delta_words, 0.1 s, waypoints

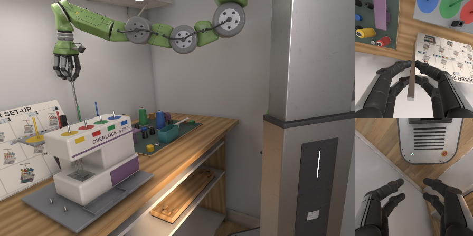R 465 586 1119, 0 100 0, -97 0 -22, 40, tips 18 -28 146, 18 28 147, -18 28 147, -18 -28 147. L -466 74 991, -16 99 6, -38 -1 -92, 1, tips 18 7 146, 18 -10 146, -18 -5 145, -18 5 145. Base. Camera 1236, -2 27 96, 100 7 0

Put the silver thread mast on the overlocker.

R right 0 tipaway 0 open 1i500500500m500500500r500500500 L right 9 up 39 near 69 cw 4 close 1t500474484i500540472m500535475r500466475 B500500500
